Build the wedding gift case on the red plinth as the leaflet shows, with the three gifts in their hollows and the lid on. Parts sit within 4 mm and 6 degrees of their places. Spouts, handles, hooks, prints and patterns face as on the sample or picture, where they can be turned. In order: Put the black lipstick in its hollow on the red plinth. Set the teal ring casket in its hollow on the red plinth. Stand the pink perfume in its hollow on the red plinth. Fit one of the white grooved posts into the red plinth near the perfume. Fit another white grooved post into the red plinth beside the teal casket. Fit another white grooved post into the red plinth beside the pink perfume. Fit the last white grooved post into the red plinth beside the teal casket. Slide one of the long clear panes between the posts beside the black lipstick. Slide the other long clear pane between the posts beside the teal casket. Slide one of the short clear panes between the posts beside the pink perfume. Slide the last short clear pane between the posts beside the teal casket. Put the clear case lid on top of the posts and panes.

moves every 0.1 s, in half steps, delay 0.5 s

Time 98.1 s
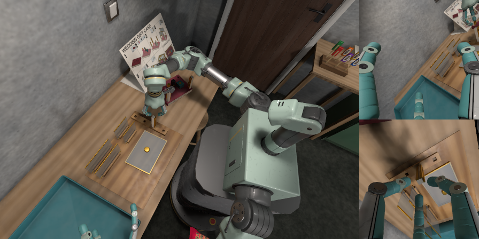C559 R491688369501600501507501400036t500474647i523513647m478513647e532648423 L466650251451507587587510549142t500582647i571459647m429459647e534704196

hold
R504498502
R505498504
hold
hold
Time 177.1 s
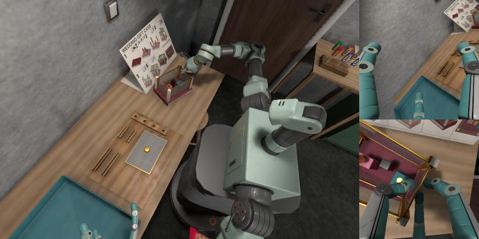C559 R533699452470591530575503566019t500482647i515509647m486509646e619652451 L466650252451507587587510549142t500582647i571459647m429459647e534704196

R469492423498460492500
R467498424499458494500
R465498425499458494500
R463500426500458496500t500499500
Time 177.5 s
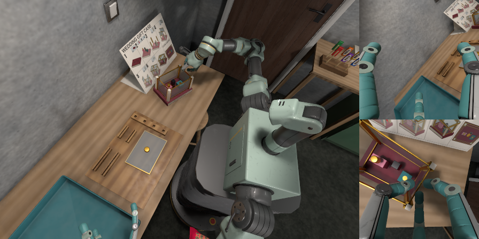C559 R531688447469591527570502571019t500482647i515509647m485509646e616648452 L466650252451507587587510549142t500582647i571459647m429459647e534704196

R462500427498458497500
R460502428499458498500
R460502428500458500500
R462502427498458501500
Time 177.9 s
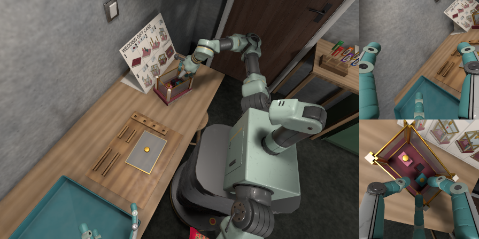C559 R525687433467593519549500587038t500473647i523514647m476513647e608642453 L466650252451507587587510549142t500582647i571459647m429459647e534704196

R462504425498458501500
R464504424499458503500
R465506421500458504500e434478483
R468506422500458504500
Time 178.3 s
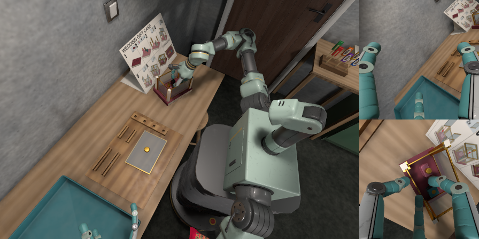C559 R517688420466594509524499597040t500472647i524514647m476514647e597636452 L466650252451507587587510549142t500582647i571459647m429459647e534704196

R468508422500458504500
R469508421499458505500
R468508419500458507500
R473510419501460509500
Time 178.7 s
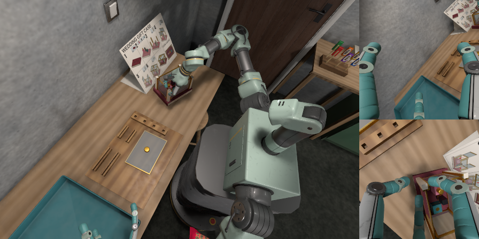C559 R509689405464593500497499600040t500472647i524514647m476514647e586632451 L466650252451507587587510549142t500582647i571459647m429459647e534704196

R474510418501460509500
R477510418502460511500
R479512417500458512500
R482514418501458513500e438504467
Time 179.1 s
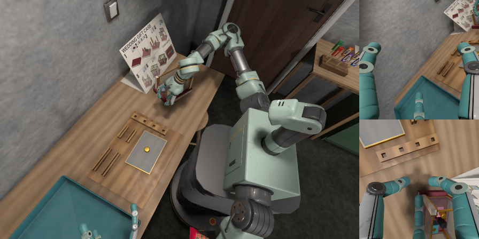C559 R503691390463592490470498595040t500472647i524514647m476514647e574629447 L466650252451507587587510549142t500582647i571459647m429459647e534704196

R482514418501460513500
R483516420501462513500
R483518420502462515500
R481520421502460515500
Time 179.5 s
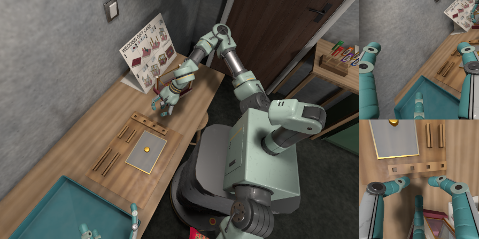C559 R498693374461590481447495584040t500472647i524514647m476514647e562629443 L466650252451507587587510549142t500582647i571459647m429459647e534704196

R478522420501460518500
R476524421501462518500
R476528424501464518500
R474534429501466518500
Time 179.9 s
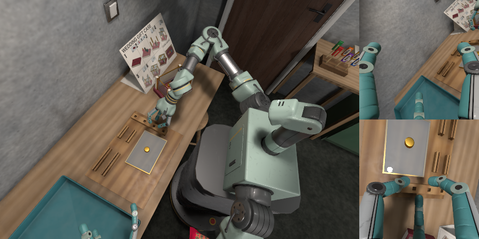C559 R494696358460587472427489568040t500472647i524514647m476514647e551630437 L466650252451507587587510549142t500582647i571459647m429459647e534704196

R478540439503470517500e455532459
R487540459501480513500e469530472
R495534480500490507500e483528482
R501520495499496503500
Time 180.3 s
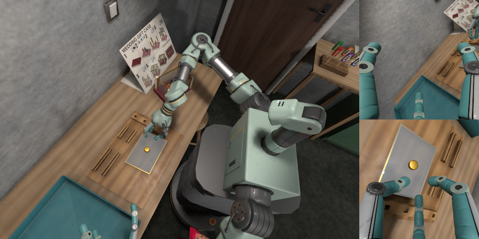C559 R489701343459584463414479547040t500472647i524514647m476514647e540634429 L466650252451507587587510549142t500582647i571459647m429459647e534704196

R503508501
hold
hold
hold
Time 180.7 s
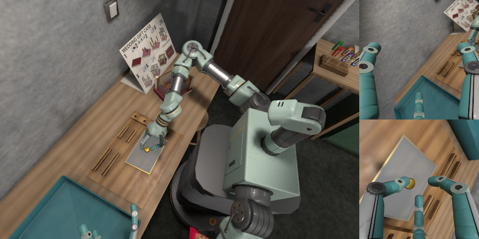C559 R485708332459580457410471532040t500472647i524514647m476514647e532639422 L466650251451507587587510549142t500582647i571459647m429459647e534704196

hold
hold
R502498503
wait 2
R504498502
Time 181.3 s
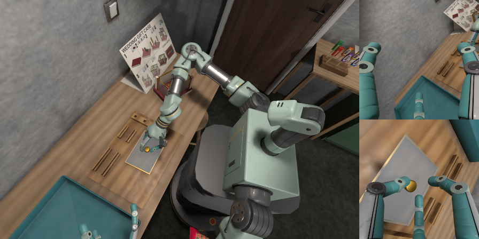C559 R485710332459580457410470531040t500472647i524514647m476514647e531642421 L466650251451507587587510549142t500582647i571459647m429459647e533704196

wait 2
R503510501
R503522501
R503532501
R503532501
R503530501
R503526501
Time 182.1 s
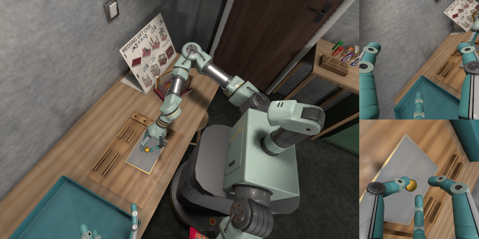C559 R485710332459580457410470531040t500472647i524514647m476514647e531642421 L466650251451507587587510549142t500582647i571459647m429459647e533704196

R503516501
hold
hold
Rt500503501i496497500m504497500
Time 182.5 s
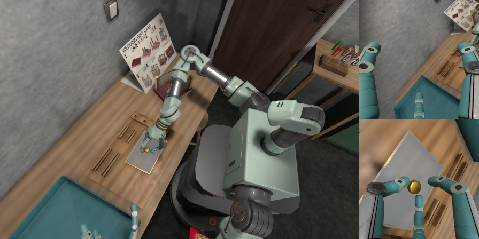C559 R485716332459580457410470531040t500472647i524514647m476514647e531646421 L466650252451507587587510549142t500582647i571459647m429459647e533704196

Rt500504501i495497500m505497500
Rt500504501m505497500
Rt500505500i495497500m505497500
Rt500505500i495497500m505497500
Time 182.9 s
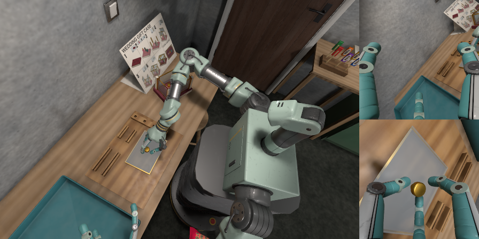C559 R485719332458580456410470531039t500473646i524514647m476514647e530649421 L466650251451507587587510549142t500582647i571459647m429459647e533704196

Rt500501500i495497500m501499500
Rt500501500i498499499m503498499
Rt500505498i493496496m508495496
Rt500510496i488493493m513492493
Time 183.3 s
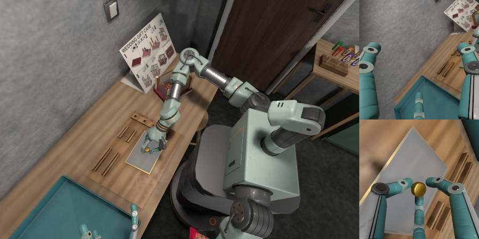C559 R485719332459580456410470531029t500478647i520511647m481511647e530649421 L466650251451507587587510549142t500582647i571459647m429459647e533704196

Rt500512495i485492492m516490492
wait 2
R504480502
R504460502
R504438507501502502500
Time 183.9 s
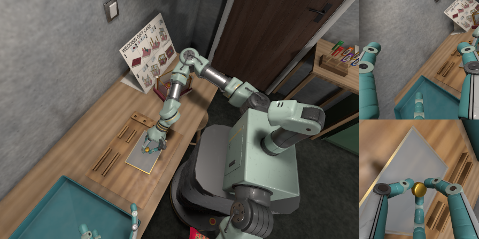C559 R485719332459580456410470531023t500481647i517509647m482511647e530649421 L466650251451507587587510549142t500582647i571459647m429459647e533704196

R507426519t500507497i491495496m510494495
R514418543500506500500t500508496i489494495m512493494
R523414566500508500500t500509496i488493494m513492493
R529420588500512500500t500510495i487492493m515492492
R529428599500512500500e591446563
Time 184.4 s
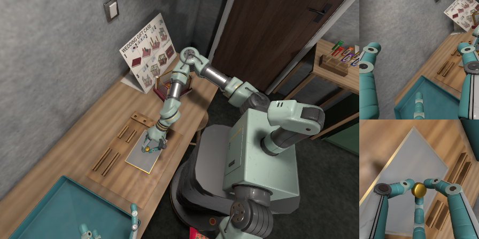C559 R485717332459580457410470531022t500482646i516509646m483510647e531647421 L466650252451507587587510549142t500582647i571459647m429459647e533704196

R528440606501512497500m514492493e598460563
R527446609501512497500i486493493e603472560
R528456611501514497500e606490558
R532460613500514500500e608500550
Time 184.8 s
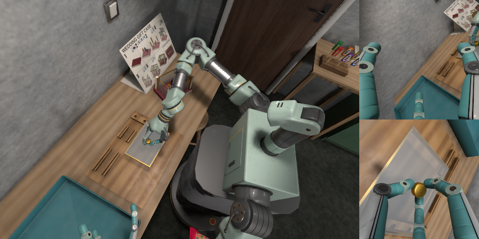C559 R487703339457580458411470534022t500481646i516509646m483510647e537636427 L466650251451507587587510549142t500582647i571459647m429459647e533704196

R537466613500514500500e614508547
R541468613500514500500
R544472613502514499500
R544474613502514499500
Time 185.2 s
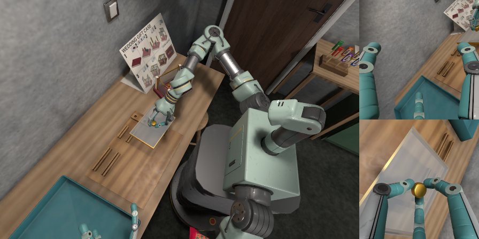C559 R492691358455581462414471541022t500481646i516509646m483510646e555629439 L466650252451507587587510549142t500582647i571459647m429459647e534704196

R544478613500516500500
R542482614500516500500
R539486617501514502500
R539490617501514502500
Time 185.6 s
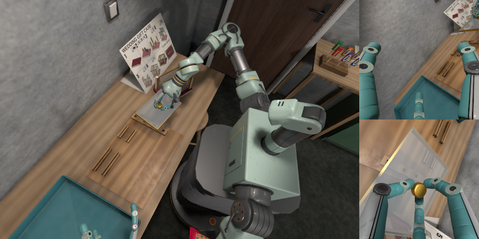C559 R498685380451581466418471548022t500481646i516509646m483510646e577630448 L466650252451507587587510549142t500582647i571459647m429459647e534704196

R537494618501514502500
R538496615500516500500
R534502608500514500500
R530510594500512500500
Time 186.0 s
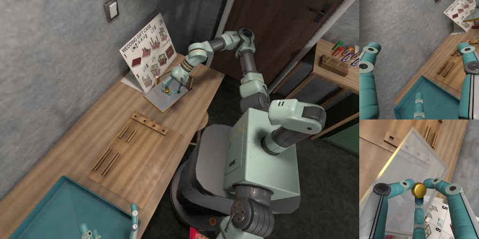C559 R506681401448581471423471556022t500481646i516509646m483510646e598637453 L466650252451507587587510549142t500582647i571459647m429459647e533704196

R522518564501508502500
R514522536
R505516513
R502506503502502499500
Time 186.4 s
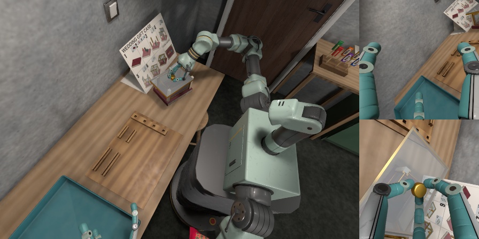C559 R513680423445580476428470563022t500481646i516509646m483510646e613646452 L466650252451507587587510549142t500582647i571459647m429459647e533704196

hold
hold
hold
hold
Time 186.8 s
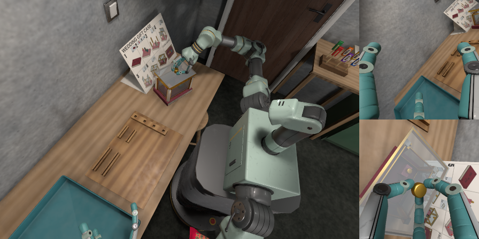C559 R517683437443580478432470567022t500481646i516509646m483510646e619650451 L466650252451507587587510549142t500582647i571459647m429459647e533704196

hold
R501494495
hold
hold
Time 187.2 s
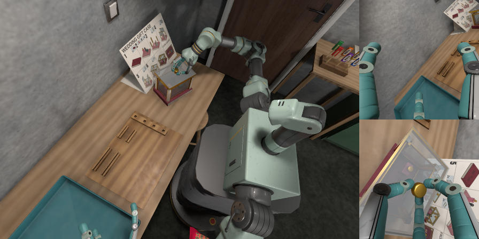C559 R517685438444580480433470567022t500481646i516509646m483510646e619650451 L466650252451507587587510549142t500582647i571459647m429459647e533704196

hold
R501502497497498499500
R501508497
R501512497497498499500
R501510497497498499500
hold
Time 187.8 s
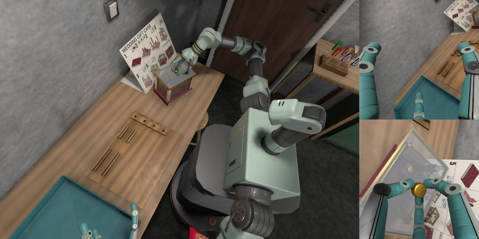C559 R517684437444580480433470567022t500481646i516509646m483510646e619650451 L466650252451507587587510549142t500582647i571459647m429459647e533704196

R502500499
hold
hold
hold
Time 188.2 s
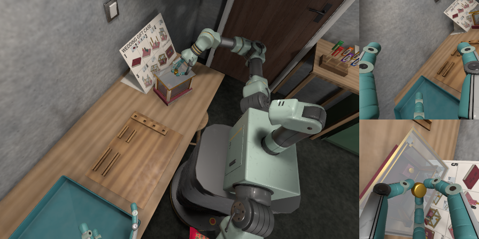C559 R516686437444580478432471567022t500481646i516509646m483510646e619650451 L466650252451507587587510549142t500582647i571459647m429459647e533704196

R502502499
R503506498
R503508498
R503508498
R502508499
R502510499
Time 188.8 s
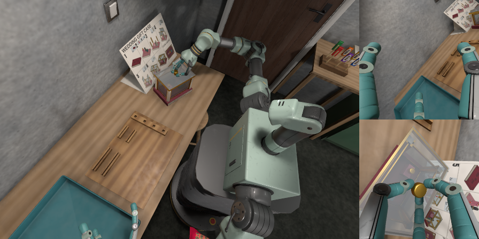C559 R516687437445580477431472567022t500481646i516509646m483510646e619650451 L466650252451507587587510549142t500582647i571459647m429459647e533704196

R502510499
R503510498
hold
R502502499
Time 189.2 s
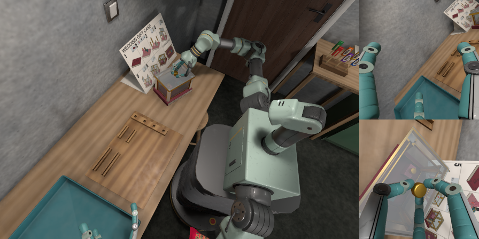C559 R517689437445580477431472567022t500481646i516509646m483510646e619651451 L466650252451507587587510549142t500582647i571459647m429459647e533704196

hold
hold
R502502499t500505498i493496497m507495497
Rt500499500i499500500m500500501
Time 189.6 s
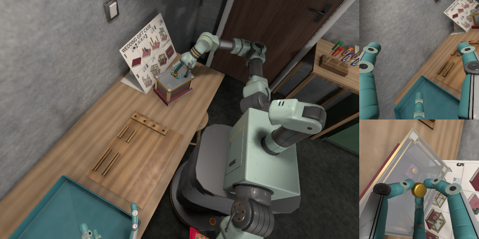C559 R517691437444580477431472567021t500482646i516509646m484510646e620651451 L466650252451507587587510549142t500582647i571459647m429459647e533704196

Rt500498500i501501500m499501500
Rt500497500i502501500m497501500
Rt500496500i503502499m496502500
Rt500494501i505503500m494502501
Rt500492502m493503501
Rt500491502m493503501
R503492501t500491502m492503501
R503476501t500491503m493502502
R502452499t500492503m494501502
R502430499t500501500i497498499m502499500
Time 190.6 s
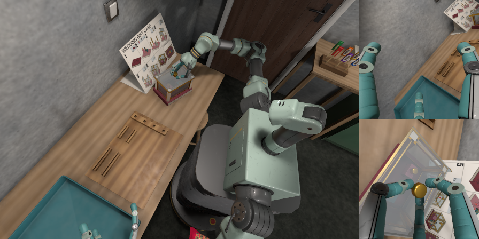C559 R516692437444580477431472567026t500480645i520511646m482511645e620651451 L466650252451507587587510549142t500582647i571459647m429459647e533704196

R507414491t500509497i491495497m510495497
R514402480t500505498i497499499m504498498
R524404462t500502500i503502501m501500500
R534416443
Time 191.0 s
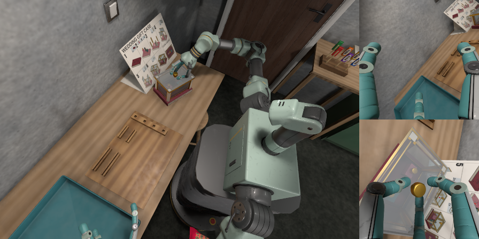C559 R517690437445580477431472567039t500472647i523513647m476514646e619651451 L466650252451507587587510549142t500582647i571459647m429459647e533704196

R538438438t500499501i504502501m498501501
R532458448
R521474469
R510488485
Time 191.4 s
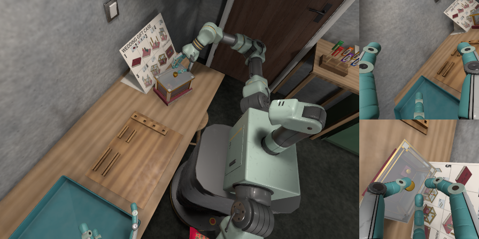C559 R517676436444580477431472567029t500476646i517510645m480511645e618649452 L466650252451507587587510549142t500582647i571459647m429459647e533704196

R504494495
hold
hold
hold
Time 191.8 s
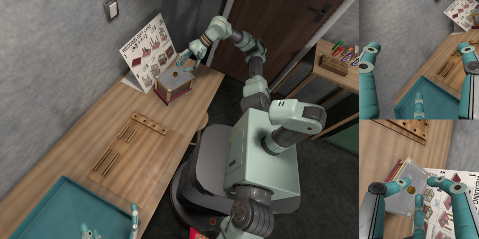C559 R523663426444580477431471567035t500474647i522513647m478513646e618647452 L466650252451507587587510549142t500582647i571459647m429459647e533704196

hold
hold
R503500501
hold
hold
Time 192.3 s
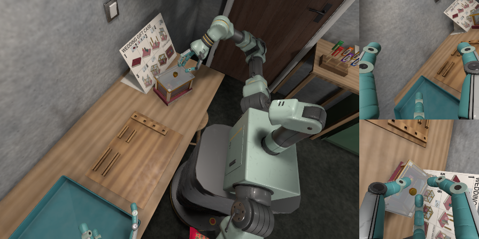C559 R524662424445580477431472567036t500474647i522513647m478513646e618647452 L466650252451507587587510549142t500582647i571459647m429459647e533704196

hold
hold
hold
hold
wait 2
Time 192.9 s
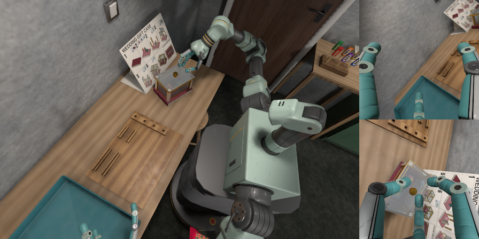C559 R525662424445580477431472567036t500474647i522513647m478513646e618647452 L466650252451507587587510549142t500582647i571459647m429459647e533704196

hold
hold
hold
hold
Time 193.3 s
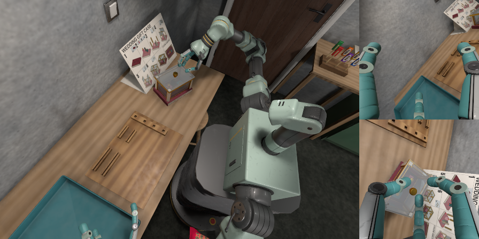C559 R525662424445580477431472567036t500474647i522513647m478513646e618647452 L466650252451507587587510549142t500582647i571459647m429459647e533704196

hold
hold
hold
hold
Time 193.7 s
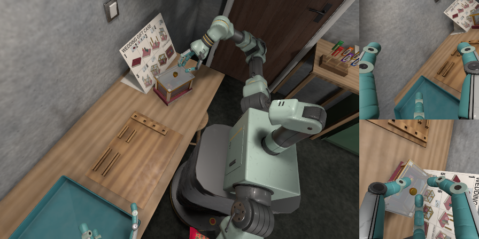C559 R525662424445580477431472567036t500474647i522513647m478513646e618647452 L466650252451507587587510549142t500582647i571459647m429459647e533704196

done
